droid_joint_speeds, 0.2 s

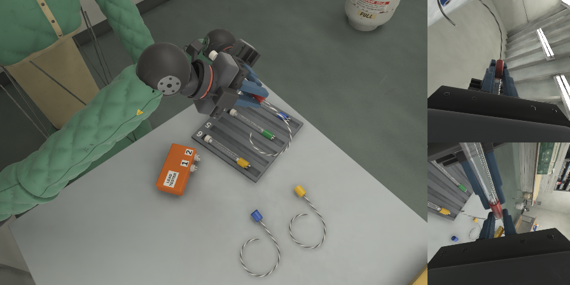R joints 64 13 -53 99 56 -67 88, 837 207 226, 42 70 -58, 11 60 79, 18. L joints 16 4 5 122 -133 38 105, 805 224 216, 88 -38 29, 9 72 68, 17. Torso joints 590. Camera 1091 -120 746, -39 32 -86, 68 73 -4

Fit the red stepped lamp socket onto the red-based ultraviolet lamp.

[-0.01, 0.00, 0.00, 0.02, -0.01, 0.00, 0.01, 1.00, 0.00, 0.00, 0.00, 0.00, 0.00, 0.00, 0.00, 1.00, 0.000]
